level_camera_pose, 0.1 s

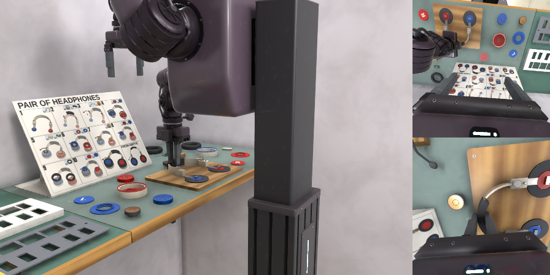R -115 339 1298, 0 100 0, 83 0 -56, 17. L -246 34 1209, 0 100 0, -56 0 -83, 110. Base. Camera 375, 0 20 98, 100 1 0
R471585575500600500583500444017 L438509552500600500444500417110 B500500500

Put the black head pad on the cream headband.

R471585574501600500583499444027 L438508552
